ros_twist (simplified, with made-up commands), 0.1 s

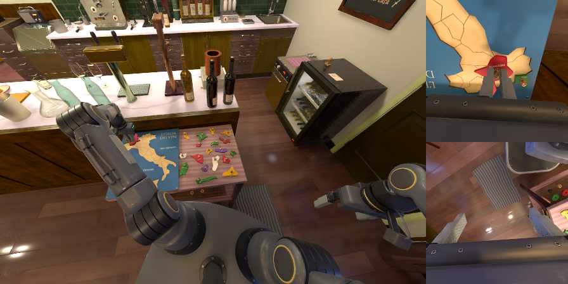R 236 -329 287, 0 0 -100, 0 100 0, 110. L 406 645 75, 0 0 -100, -37 93 0, 10. Base. Camera 42 21 767, 56 16 -81, 28 -96 0

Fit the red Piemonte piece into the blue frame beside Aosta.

right_twist: {linear: {x: -0.002, y: 0.004, z: 0.002}, angular: {x: 0.00, y: 0.00, z: 0.00}}
right_gripper: {position: 0.110}
left_twist: {linear: {x: -0.040, y: 0.146, z: -0.027}, angular: {x: -0.05, y: 0.06, z: -0.53}}
left_gripper: {position: 0.006}
cmd_vel: {linear: {x: 0.000, y: 0.000}, angular: {z: 0.00}}
